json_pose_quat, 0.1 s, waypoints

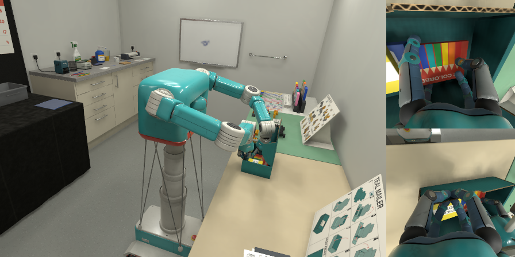R 394 44 844, 1 34 -94, 75 62 24, 2, tips 0 -9 122, 9 0 123, 0 7 123, -7 0 122. L 482 153 810, 2 29 -96, -65 73 20, 77, tips 0 20 123, 73 0 123, 0 -70 123, -21 0 123. Base. Camera 474 -1134 1511, -28 87 -41, 94 33 5
{"right": {"position": [0.394, 0.044, 0.844], "rotation": [0.065, -0.407, -0.897, -0.161], "gripper": 0.002, "thumb": [0.000, -0.009, 0.122], "index": [0.009, 0.000, 0.123], "middle": [0.000, 0.007, 0.123], "ring": [-0.007, 0.000, 0.122]}, "left": {"position": [0.482, 0.153, 0.810], "rotation": [0.060, -0.344, 0.928, 0.132], "gripper": 0.077, "thumb": [0.000, 0.020, 0.123], "index": [0.073, 0.000, 0.123], "middle": [0.000, -0.070, 0.123], "ring": [-0.021, 0.000, 0.123]}, "base": [0.000, 0.000, 0.000]}

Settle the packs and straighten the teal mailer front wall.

{"right": {"position": [0.394, 0.045, 0.845], "rotation": [0.065, -0.411, -0.895, -0.162], "gripper": 0.000, "thumb": [0.000, -0.001, 0.118], "index": [-0.006, 0.002, 0.114], "middle": [0.000, -0.010, 0.112], "ring": [0.008, 0.002, 0.113]}, "left": {"position": [0.486, 0.156, 0.810], "rotation": [0.057, -0.345, 0.928, 0.131], "gripper": 0.075, "thumb": [0.000, 0.020, 0.124], "index": [0.071, 0.000, 0.124], "middle": [0.000, -0.068, 0.123]}}
